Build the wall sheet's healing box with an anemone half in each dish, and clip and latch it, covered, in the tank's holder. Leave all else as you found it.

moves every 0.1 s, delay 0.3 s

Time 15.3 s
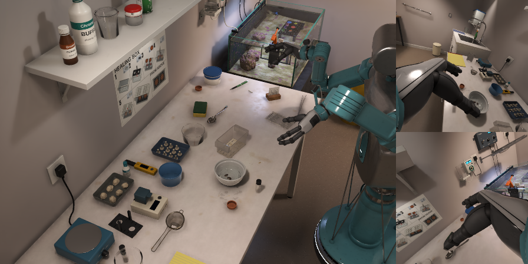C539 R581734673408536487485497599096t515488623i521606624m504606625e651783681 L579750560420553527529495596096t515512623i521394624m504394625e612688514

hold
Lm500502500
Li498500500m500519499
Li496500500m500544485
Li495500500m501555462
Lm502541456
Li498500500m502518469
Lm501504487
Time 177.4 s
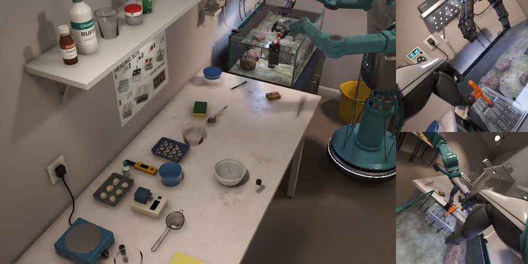C539 R630757834483593469458464417088t515495624i521598625m504599625e707755878 L610772802466587537559550436030t517486625i516424625m507456574e660738699

Lt495492499
hold
L501500499t495491499
L504497498
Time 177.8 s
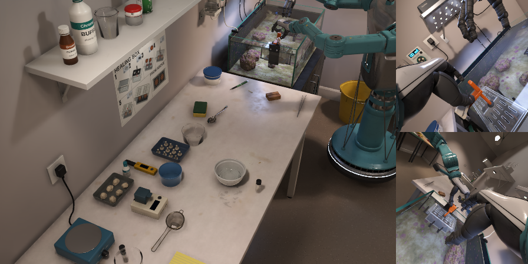C539 R630757834483593469458464417088t515495624i521598625m504599625e707755878 L611772802466587537559550436030t517485624i516424625m507456574e660738699

L503486498t496492499
L503475499
L503469498t501502501
L502467495t503505501
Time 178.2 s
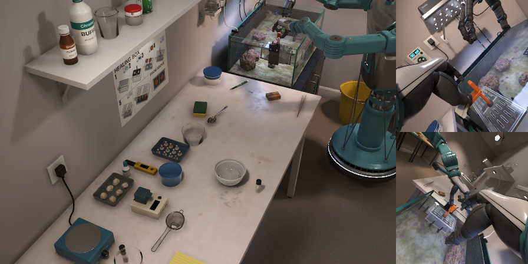C539 R630758834483593469458464417088t515495624i521598625m504599625e707755878 L612769802466587537559550437022t512478624i516424625m507456574e660737698

L501465490t503505501e502473492
L502464486t502504500e504472487
L502464482
L502464480
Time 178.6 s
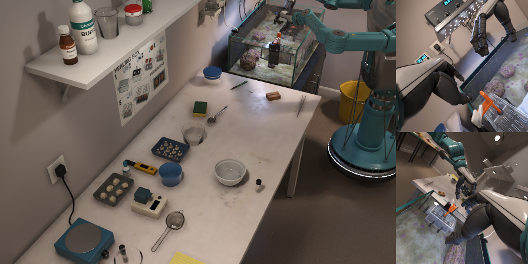C539 R630757834483593469458464417088t515495624i521598625m504599625e707755878 L612757800466587537559550437025t514480624i516424625m507456574e660730696

L502464479
L502465480
L501473485
L501482490e505487494
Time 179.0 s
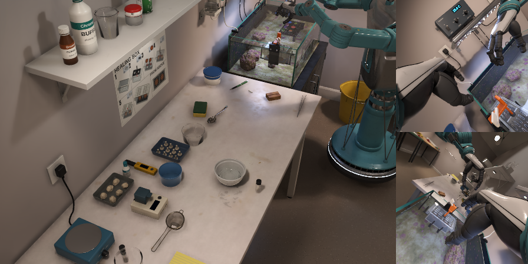C539 R630757834483593469458464417088t515495624i521598625m504599625e707755878 L613740791466586537559550437028t515483624i516424625m507456574e663717688

L500492495
hold
L500500500
hold
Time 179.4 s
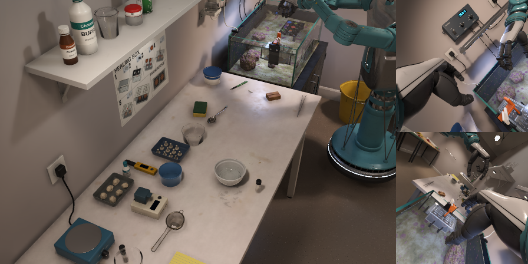C539 R630758834483593469458464417088t515495624i521598625m504599625e707755878 L614731786466586537559550437028t515483624i516424625m507456574e665713684

hold
hold
hold
hold
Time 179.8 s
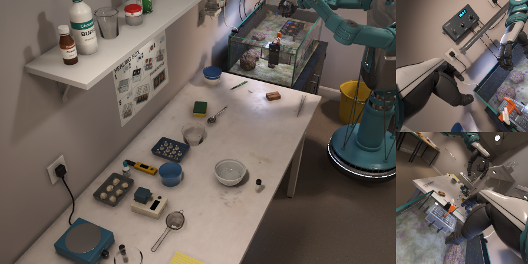C539 R630757834483593469458464417088t515495624i521598625m504599625e707755878 L614731786466587537559550436028t515483624i516424625m507456574e665712684

hold
hold
hold
hold
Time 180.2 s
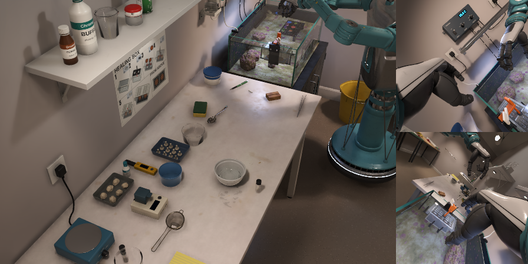C539 R630757834483593469458464417088t515495624i521598625m504599625e707755878 L614731786466587537559550436028t515483624i516424625m507456574e665712684

hold
hold
hold
hold
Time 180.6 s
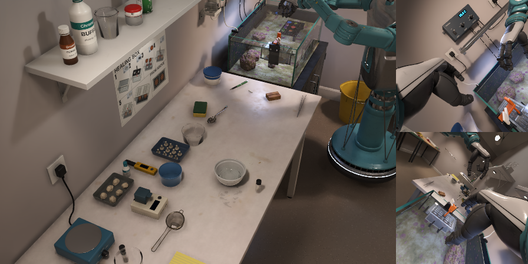C539 R630757834483593469458464417088t515495624i521598625m504599625e707755878 L614731786466587537559550436028t515483624i516424625m507456574e665712684

hold
hold
hold
hold
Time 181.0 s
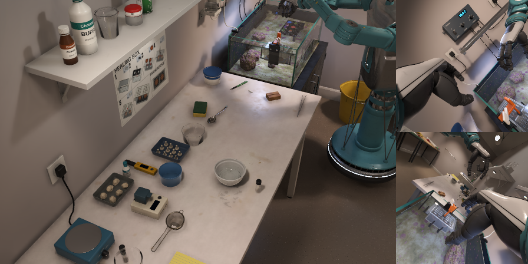C539 R630757834483593469458464417088t515495624i521598625m504599625e707755878 L614731786466587537559550436028t515483624i516424625m507456574e665712684

done
